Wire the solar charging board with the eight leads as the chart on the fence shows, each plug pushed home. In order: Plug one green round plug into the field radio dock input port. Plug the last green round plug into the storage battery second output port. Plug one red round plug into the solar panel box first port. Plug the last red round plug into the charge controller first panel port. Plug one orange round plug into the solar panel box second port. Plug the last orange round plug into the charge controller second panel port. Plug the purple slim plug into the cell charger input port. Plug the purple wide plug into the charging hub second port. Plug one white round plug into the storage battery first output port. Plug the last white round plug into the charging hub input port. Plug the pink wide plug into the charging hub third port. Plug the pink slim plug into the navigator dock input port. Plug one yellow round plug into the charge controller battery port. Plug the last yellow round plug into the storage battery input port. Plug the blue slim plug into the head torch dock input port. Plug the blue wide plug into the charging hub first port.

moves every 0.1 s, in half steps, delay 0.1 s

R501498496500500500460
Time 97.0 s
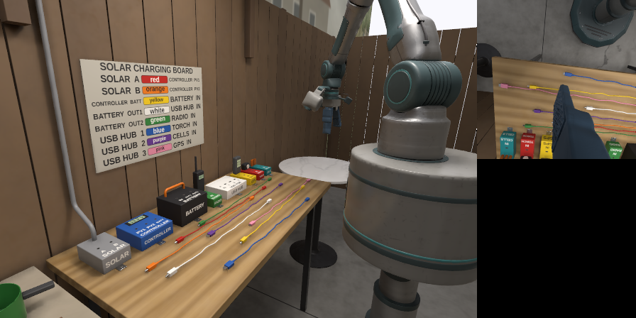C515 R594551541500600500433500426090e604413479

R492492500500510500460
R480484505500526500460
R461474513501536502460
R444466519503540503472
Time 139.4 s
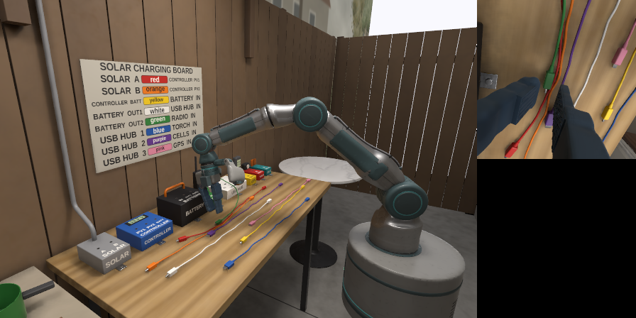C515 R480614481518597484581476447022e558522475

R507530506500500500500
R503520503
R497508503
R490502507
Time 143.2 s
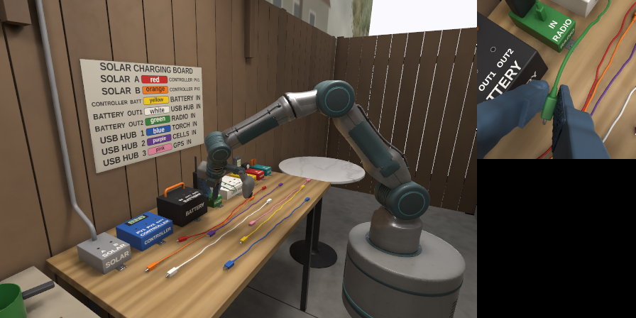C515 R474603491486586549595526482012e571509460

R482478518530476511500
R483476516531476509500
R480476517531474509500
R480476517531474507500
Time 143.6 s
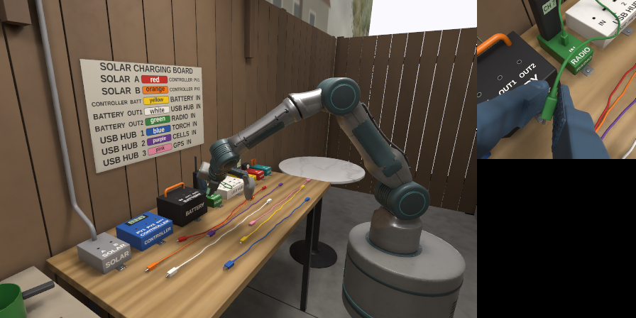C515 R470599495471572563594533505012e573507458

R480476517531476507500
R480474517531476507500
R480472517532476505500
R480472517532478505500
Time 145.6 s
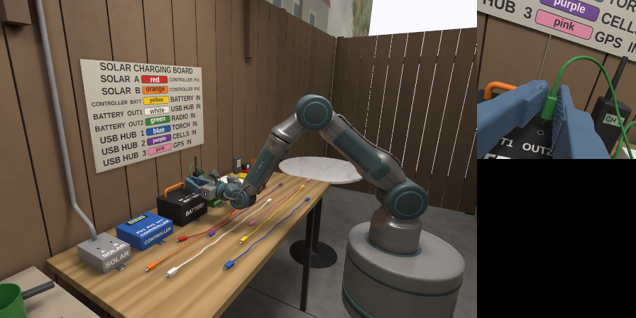C515 R449593510416494554554500584011e559520469

R502506501
R502512501
R502512501
R502506501
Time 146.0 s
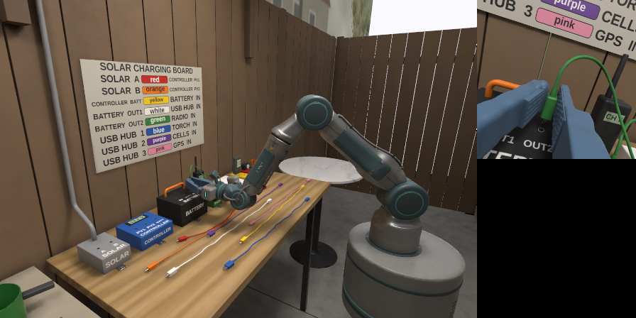C515 R449594510416494554554500584011e559520469

R502504501
R502504499
R502508499
R502514501
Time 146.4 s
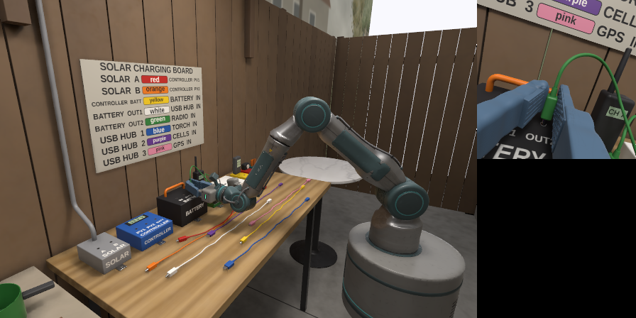C515 R449596510416494554554500584012e558522469

R504520499500500500500
R504524499
R502530501
R502534501
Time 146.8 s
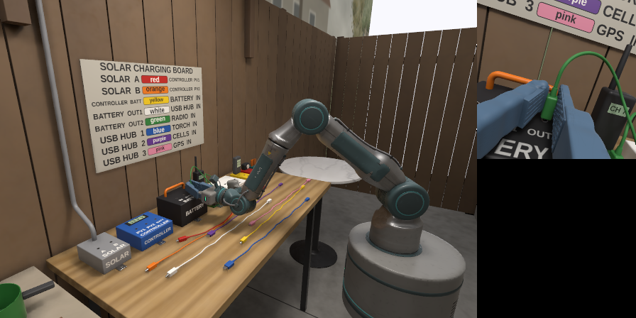C515 R449597510416493554554500584012e556524469

R502528501
R504526501
R504516501
R504504499
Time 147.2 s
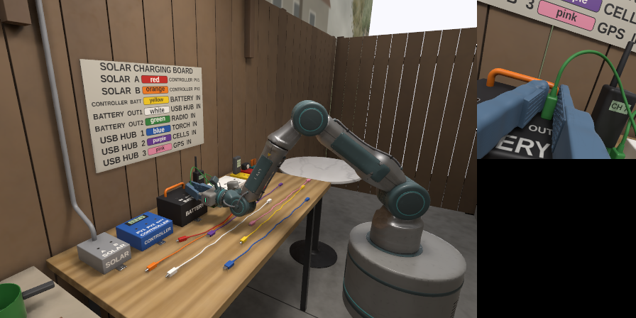C515 R449599510416492554554500584012e555525469

R504498499
R504492499
hold
hold
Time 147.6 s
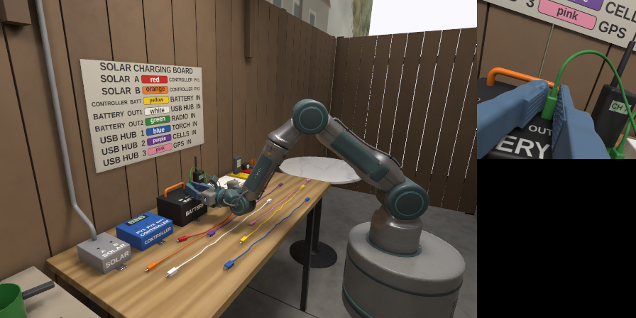C515 R449599510416494554554500584012e556523469

R504492499500500500510
R504492499499500502506
hold
R504494499500500500500
R504496499
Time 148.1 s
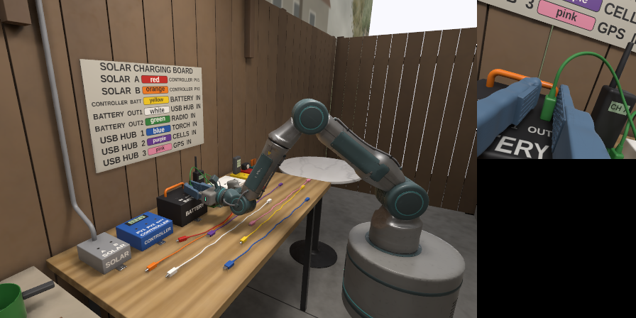C515 R449598510416494554554500584018e556523469

R512494495
R524490490
R536480483
R544466477499502502500
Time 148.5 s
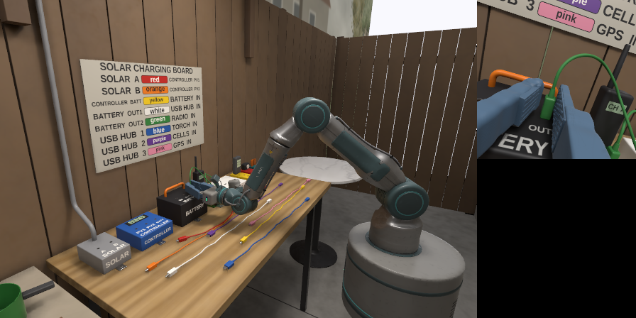C515 R450598509416494554554500584018e558521468

R548442479496508501500
R546428486489514501504
R539442501482522499500
R532474513476528495500
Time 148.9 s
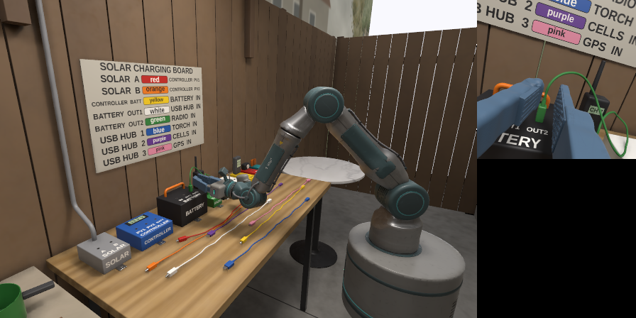C515 R459589505418495557557502582018e567512464

R525498520475530493500
R523506521473528492500
R525510522473526494500
R525508520472526496500
